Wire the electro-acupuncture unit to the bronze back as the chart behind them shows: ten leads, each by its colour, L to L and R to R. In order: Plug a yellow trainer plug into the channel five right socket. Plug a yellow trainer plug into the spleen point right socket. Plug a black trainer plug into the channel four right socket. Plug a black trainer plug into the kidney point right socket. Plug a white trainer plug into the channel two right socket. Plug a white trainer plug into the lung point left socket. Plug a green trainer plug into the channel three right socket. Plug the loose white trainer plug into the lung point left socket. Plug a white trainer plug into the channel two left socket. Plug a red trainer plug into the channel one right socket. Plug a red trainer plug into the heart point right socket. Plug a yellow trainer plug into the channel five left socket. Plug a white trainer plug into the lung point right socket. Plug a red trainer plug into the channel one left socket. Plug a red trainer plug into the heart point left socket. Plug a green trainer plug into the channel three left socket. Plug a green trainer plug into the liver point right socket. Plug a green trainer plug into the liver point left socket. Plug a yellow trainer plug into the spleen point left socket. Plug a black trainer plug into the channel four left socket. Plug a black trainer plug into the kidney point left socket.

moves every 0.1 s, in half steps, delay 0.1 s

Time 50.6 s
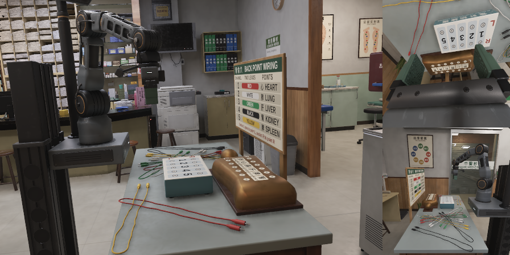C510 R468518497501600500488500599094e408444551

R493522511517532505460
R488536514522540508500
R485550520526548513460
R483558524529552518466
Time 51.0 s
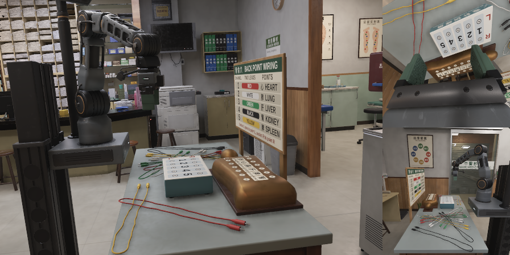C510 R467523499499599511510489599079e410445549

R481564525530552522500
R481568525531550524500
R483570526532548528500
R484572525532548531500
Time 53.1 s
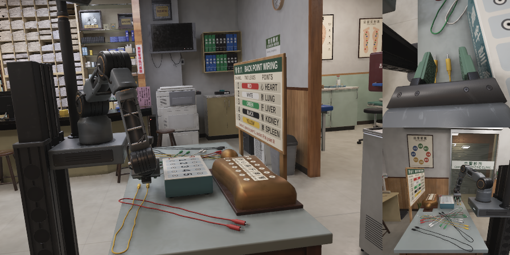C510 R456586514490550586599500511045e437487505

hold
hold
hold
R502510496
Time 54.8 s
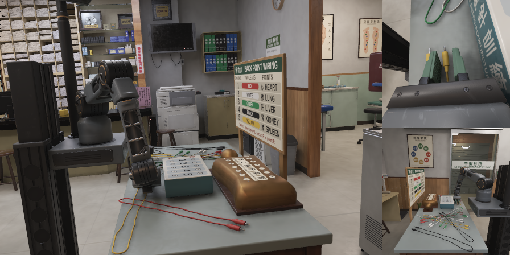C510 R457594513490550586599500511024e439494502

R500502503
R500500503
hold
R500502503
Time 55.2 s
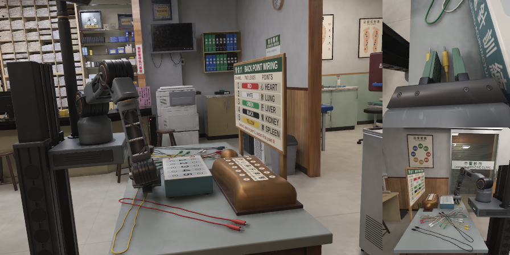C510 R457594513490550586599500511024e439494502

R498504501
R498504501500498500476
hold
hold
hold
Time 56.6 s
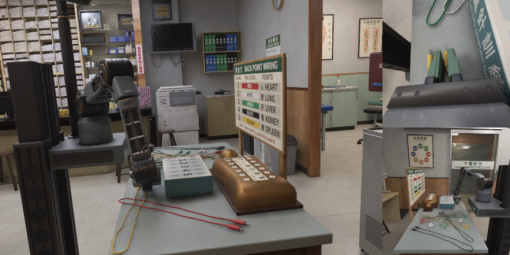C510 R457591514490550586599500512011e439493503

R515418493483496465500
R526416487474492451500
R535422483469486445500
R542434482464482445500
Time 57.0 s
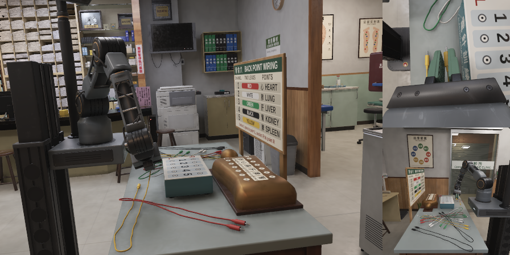C510 R461574512503564576595474519011e433475510

R548446480462480446500
R549454479463478447500
R551460475462474449500
R554466475460472453500
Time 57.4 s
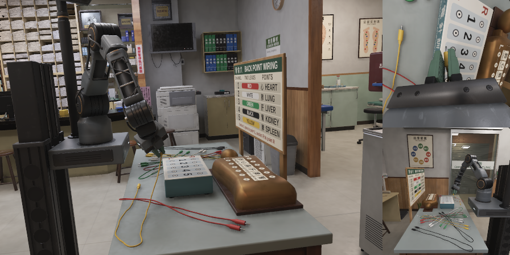C510 R471563507521579558573448544011e427461522

R557472475457472455500
R559478471455470456500
R559482471453466460500
R562490472451464464500
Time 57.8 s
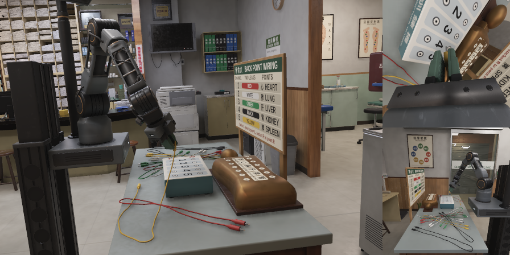C510 R484557501538585537541449575011e425456528

R564500472451464467500
R563512470450464473500
R560526473450464479500
R548542477456466486500
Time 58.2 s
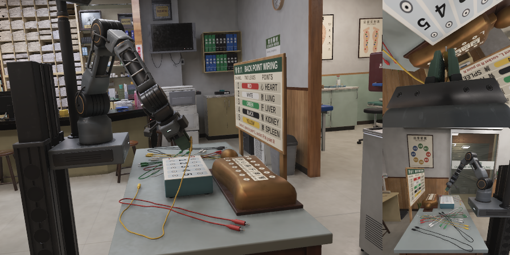C510 R497558495549585517508476597011e428457530

R533554484465470495500
R518550491476480499500
R506538498487490500500
R500520500496496501500
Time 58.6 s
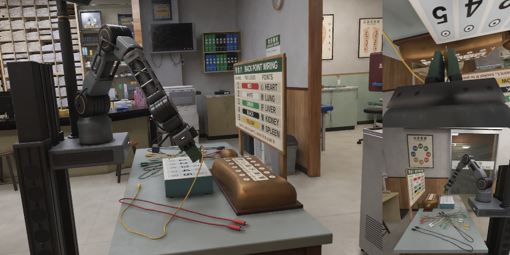C510 R504568492551586507489499599011e435462527

hold
hold
hold
R492508503
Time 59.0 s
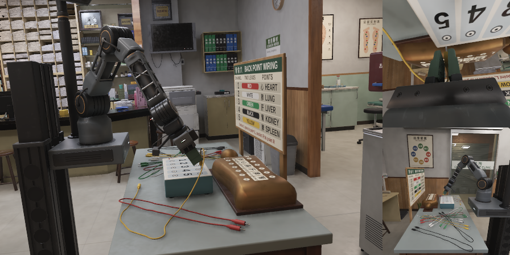C510 R504569492550586506488500599011e436464527

R489516506
R491518505
R496516501
R500514500
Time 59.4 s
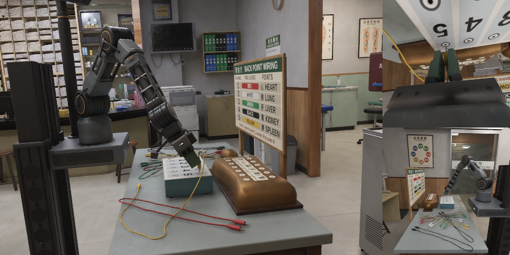C510 R502572493550586506488500599011e437464526

R502512499
R500510500
hold
hold
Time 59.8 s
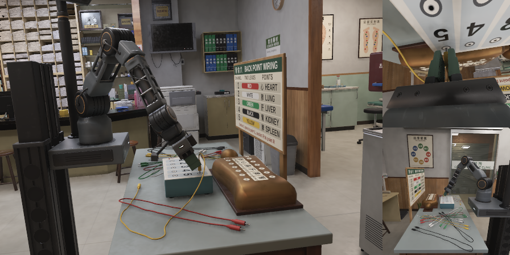C510 R502574493551586506488500599011e437465525

R498514501
R500524500
R500526500
R500528500
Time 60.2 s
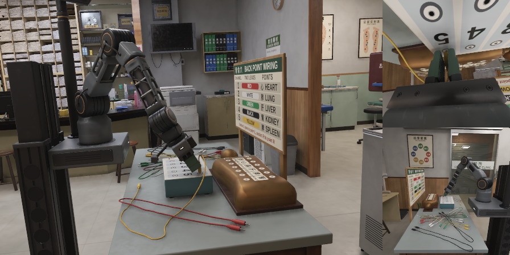C510 R502575493552585506488500599011e438466524

hold
hold
R498508501
R498498501
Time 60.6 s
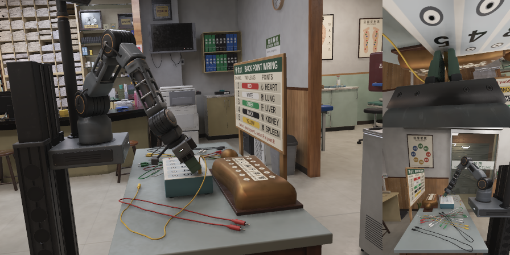C510 R503577493552585506488500599011e439467524

R498496501
hold
hold
R497498500
R497500500500500500513
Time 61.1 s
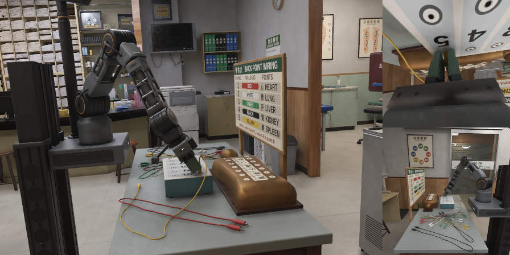C510 R503576493550586506488500599011e438467524

hold
hold
hold
hold
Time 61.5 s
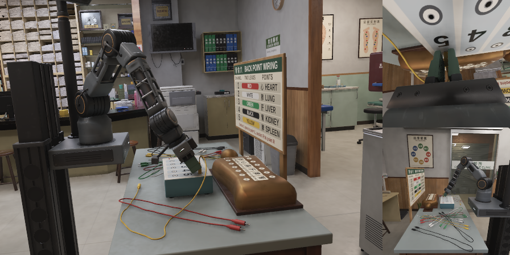C510 R502577493551586506488500599013e438467524

hold
R500498500
R494482499
R486464498500500500512
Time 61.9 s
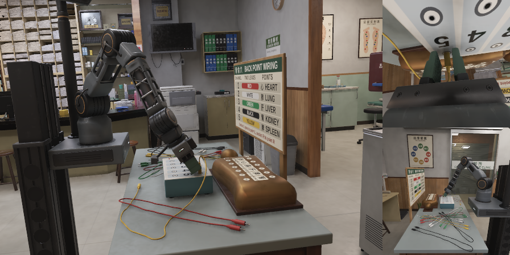C510 R502576493550586506488500599024e438467524

R475442497502502499500
R468430498506506501500
R457428504520520502500
R446436512536534507500
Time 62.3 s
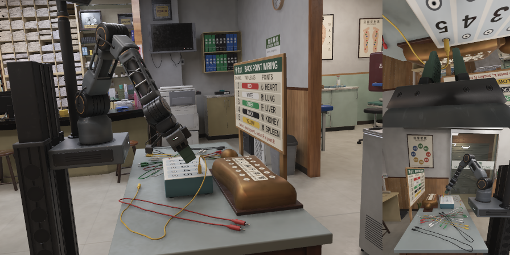C510 R497565492551586507490498599030e431459528

R438456521546540512500
R435478524551542519500
R436494525553542525500
R437504527551540529500
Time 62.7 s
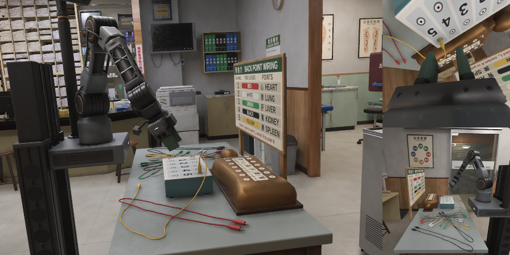C510 R484555496547586520519469593036e422453532

R438510528549536533500
R440516527547536537500
R443524528547534540500
R446530528546532542500
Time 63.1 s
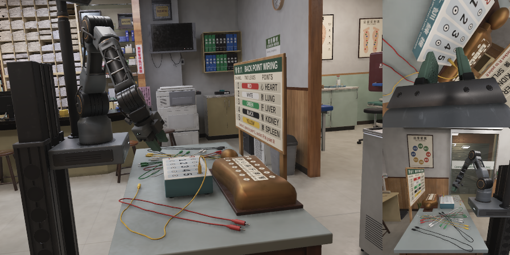C510 R471557502536585539552447567036e419453530

R447534524543530545500
R450536524542528546500
R453542524541524549500
R456548522543522550500
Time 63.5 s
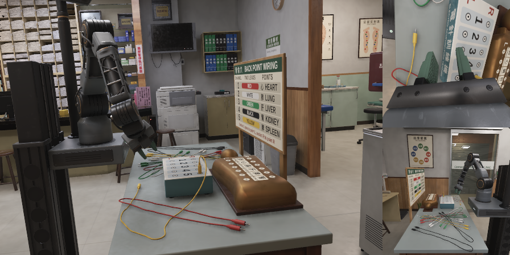C510 R459564507520577560581452534036e421459522

R461556518538518551500
R465562517535514551500
R476564514530510545500
R483560508523506535500
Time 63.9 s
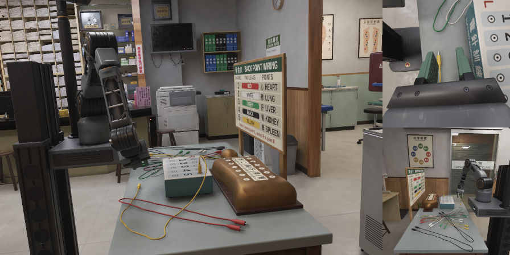C510 R450576512503561579598481510036e427473509

R491546505513502523500
R495528504507500512500
R498512501502500506500
R500504500
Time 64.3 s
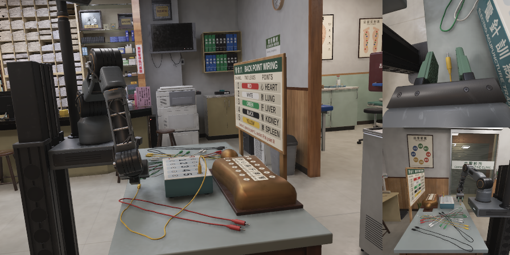C510 R448586513495550586600499506036e431485502

hold
hold
R500512500500498500489
R500524500500494500500
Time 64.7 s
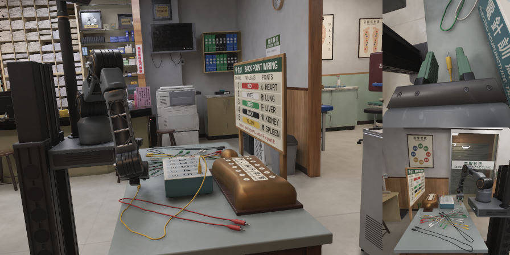C510 R448587513494550586600500506036e432486502

R501526502
R501522502
R500520500
R500518500
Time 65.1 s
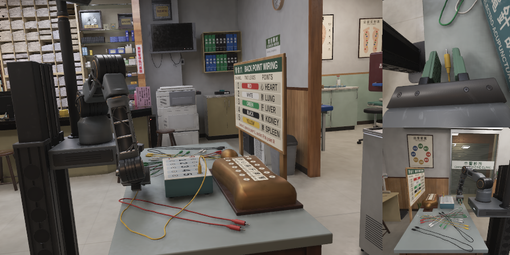C510 R448592513492550586600500509025e433490501

R500512500
hold
hold
R500502500500500500475
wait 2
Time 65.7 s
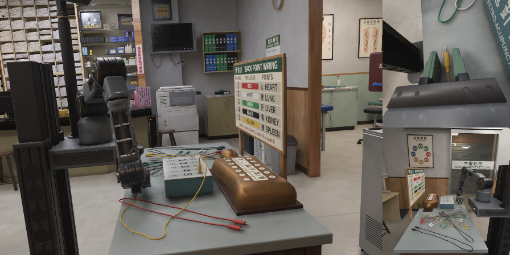C510 R448594513492550586600500509025e434492500

hold
hold
hold
hold
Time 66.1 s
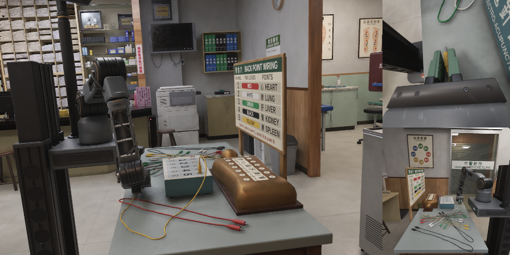C510 R448594513492550586600500509011e434492500

hold
R497482500
R500458500499498498500
R508428497488494489500
R519406492480488478500
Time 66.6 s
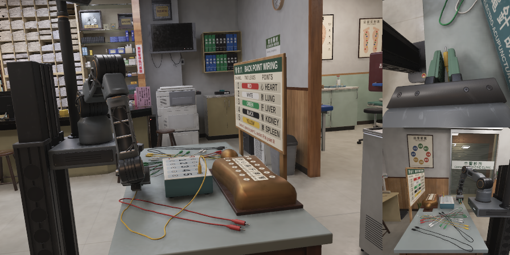C510 R448590513492550586600499509011e433488501

R542398485470480468500
R563400480465472462500
R583412475462466459500
R594426471462464456500
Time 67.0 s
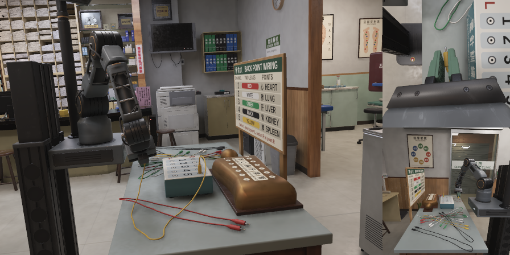C510 R457569510494569572595481526011e429467516

R606438467464462455500
R617446464465462456500
R624456463465462456500
R631464462466460458500
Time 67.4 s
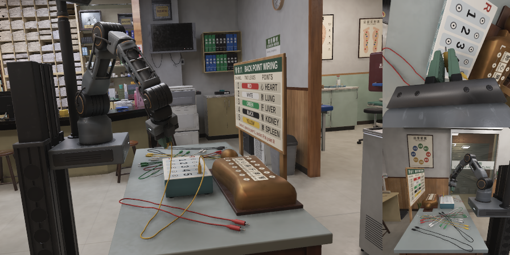C510 R479554503503587549573465558011e431460527

R635474462468460459500
R638484462469462461500
R640494461469464461500
R640502461469464464500
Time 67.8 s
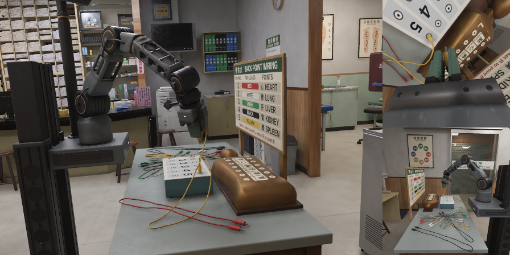C510 R508547495518594530540465584011e439465528

R638516462469466464500
R637530463467466465500
R626548466468468466500
R612566470469470471500
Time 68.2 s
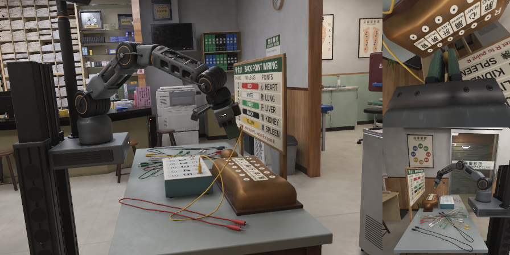C510 R538549487537592515508481598011e452481525

R578574476477478480500
R546570487486486488500
R519554492492492493500
R505536496496496498500
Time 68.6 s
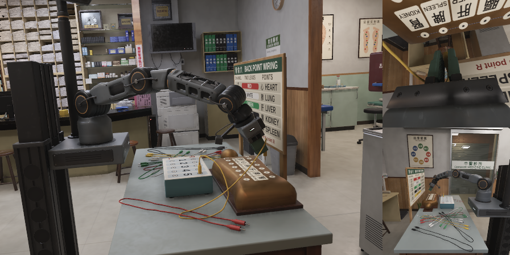C510 R556563483548587507489498599011e461502523

R500518497
R499506498500500500500
hold
hold
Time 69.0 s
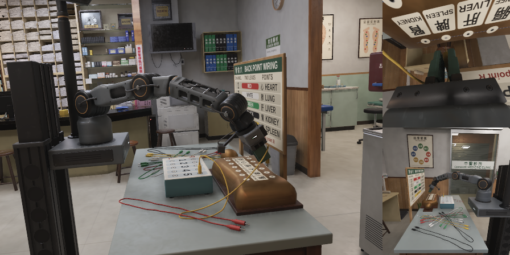C510 R557567482549587507487500599011e462506522

R497512502
R494520505
R495520504
R498516501
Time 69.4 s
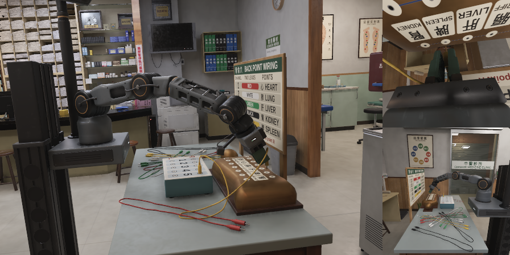C510 R556570483549587507487500599011e462506522

R500516500
R500514500
R500510500
hold
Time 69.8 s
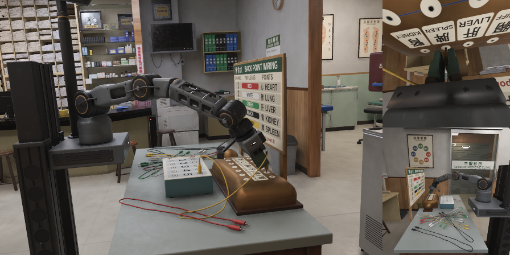C510 R556572483549587506487500599011e462507522

R500506500
hold
R500508500
R500518500
R500530500
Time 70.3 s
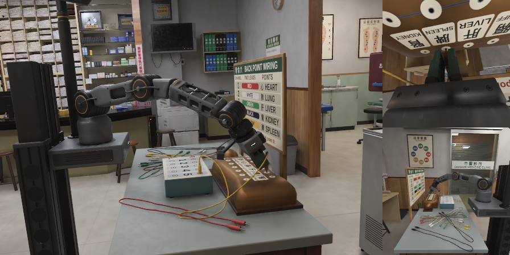C510 R556573483550587507487500599011e462507522

R500536500
R498542501
R498536501
R496532501
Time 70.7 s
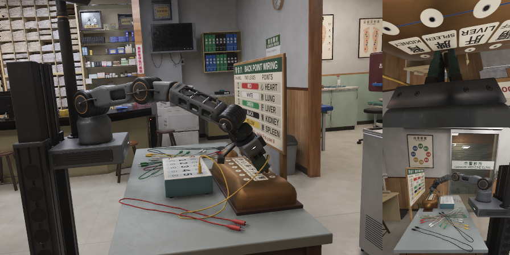C510 R557575483551586506487501599011e462509522

R496516501
R497500502
R497496502
hold
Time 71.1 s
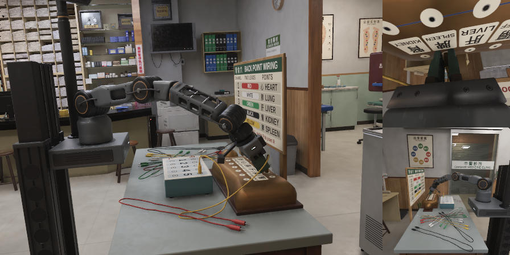C510 R557575483550586507487500599011e462509522

hold
R497498500
R497500500500500500513
hold
hold
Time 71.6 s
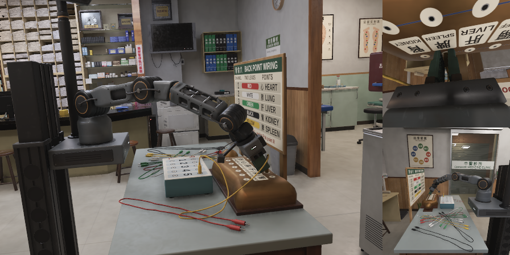C510 R557575483550587506487501599011e462509522

hold
hold
hold
R498498501
R493482501
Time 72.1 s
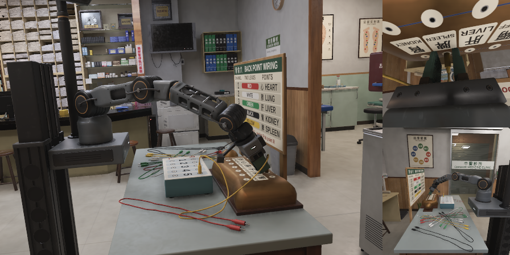C510 R556575483549587506487500599024e462509522

R486462498500500500513
R475440497498498501500
R466430502495496507500
R451430531483488521500
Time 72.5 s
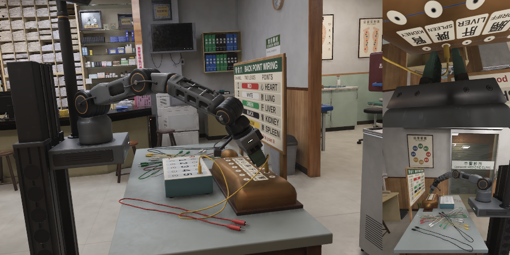C510 R553568483549587506486501599024e460499522

R435440567471480538500
R427458594465472546500
R422478608463466547500
R423494612462462545500
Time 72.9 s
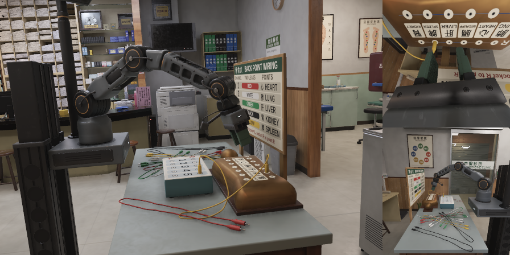C510 R540555495528596494472514595037e455478533

R424500614461460544500
R430506612458458541500
R435512608459454535500
R440516604459452532500
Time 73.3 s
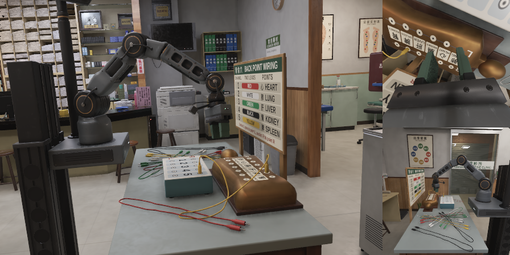C510 R524555519503595470440526576037e451466550

R444518600461450528500
R449522597461446525500
R452526591463444521500
R456530586464444519500
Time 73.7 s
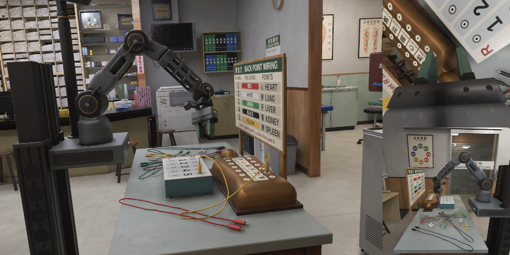C510 R512559541501582443412528539037e448462565

R459532584464444516500
R464538580466442515500
R467544577470440514500
R469554573472442512500
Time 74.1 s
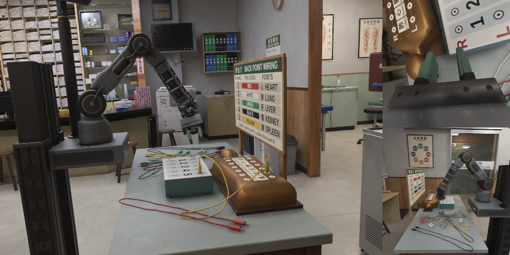C510 R503566559520565427402520491037e448464580

R472560568473444511500
R480564552477452510500
R486562534482462509500
R494548518489476506500
